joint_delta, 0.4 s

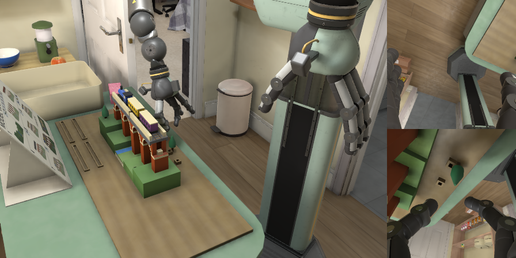R joints 74 80 -120 127 -34 -12 -71, 317 -265 117, 9 38 -92, -97 -18 -17, 35, tips 0 -27 144, 23 102 129, 0 25 146, -23 103 129. L joints 133 32 -132 95 -72 34 -126, 562 253 444, 0 0 -100, 0 -100 0, 126, tips 0 76 145, 23 -74 147, 0 -74 147, -23 -74 147. Torso joints 886. Base. Camera 1055 432 729, -66 -54 -53, -65 76 2

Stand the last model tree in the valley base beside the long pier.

R495495499492506503494501t500501500i500500500m500500500r500499500 L500500500499500500500500 B500500500
